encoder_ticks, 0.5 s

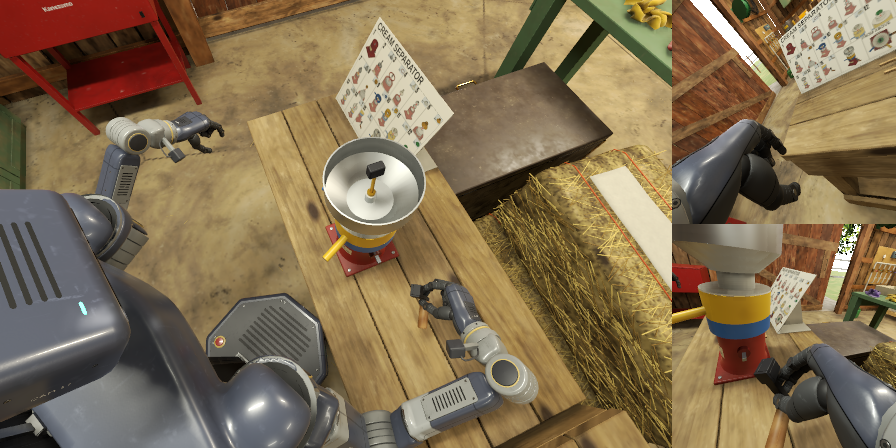R joints 78 43 -43 91 89 -101 -19, 412 -327 139, -11 55 -83, 89 42 16, 6, tips 14 36 124, 23 57 125, 6 56 125, -10 43 56, -22 42 51. L joints 101 46 -66 119 58 -74 -4, 423 398 146, 26 0 -97, -97 0 -26, 28, tips 15 -17 125, 15 -77 126, 6 -43 74, -10 -41 66, -21 -39 59. Torso joints 465. Base. Camera 190 -244 864, 31 25 -92, 61 -79 -1
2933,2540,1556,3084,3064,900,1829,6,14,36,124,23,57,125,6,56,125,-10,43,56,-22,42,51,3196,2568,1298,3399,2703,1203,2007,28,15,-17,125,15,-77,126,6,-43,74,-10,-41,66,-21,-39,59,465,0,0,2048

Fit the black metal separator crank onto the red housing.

2848,2549,1498,2896,3160,840,1757,0,14,49,120,23,53,124,6,50,122,-10,43,56,-22,42,51,3196,2568,1298,3399,2703,1203,2007,28,15,-18,125,15,-77,126,6,-43,74,-10,-41,66,-21,-39,59,466,0,0,2048
